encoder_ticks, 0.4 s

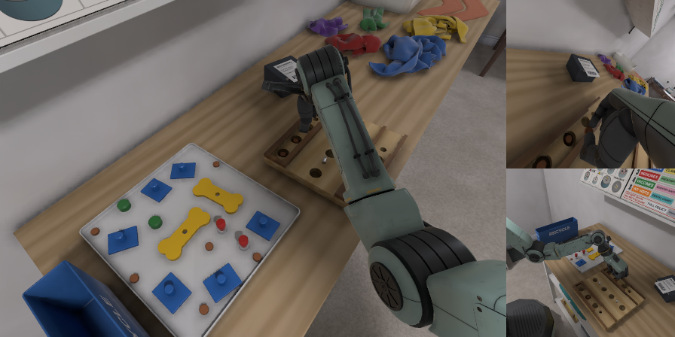R joints 28 32 79 -20 -81 32, 667 -370 82, 0 1 -100, 46 -89 -1, 3, tips 22 39 129, 24 70 131, 8 52 83, -13 50 74. Torso joints 609. Base. Camera 362 101 573, 47 -42 -78, -69 -72 -3
2366,2418,2951,1821,1126,2418,3,22,39,129,24,70,131,8,52,83,-13,50,74,609,0,0,2048

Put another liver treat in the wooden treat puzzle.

2370,2507,2760,1738,1161,2603,0,23,42,128,24,68,129,8,52,83,-13,50,74,609,0,0,2048
